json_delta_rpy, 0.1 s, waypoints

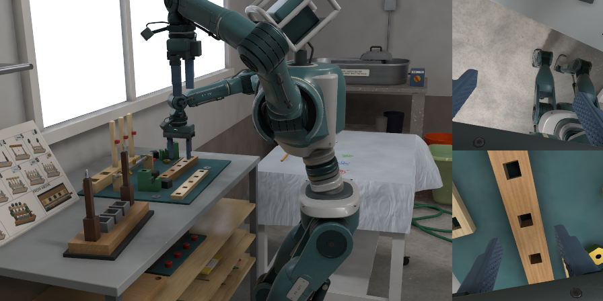R 490 -312 69, 0 0 -100, 99 -15 0, 60. L 299 297 419, 0 0 -100, 0 -100 0, 110. Base. Camera -45 1576 613, 18 -95 -26, -98 -18 -2

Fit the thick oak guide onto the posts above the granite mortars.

{"right": {"position": {"x": 0.1, "y": 0.1, "z": -25.1}, "rotation": {"roll": 0.1, "pitch": -0.2, "yaw": 0.0}}, "left": {"position": {"x": 0.1, "y": 0.1, "z": -0.3}}, "base": {"forward": -0.1, "left": -0.1, "turn_left": 0.0}}
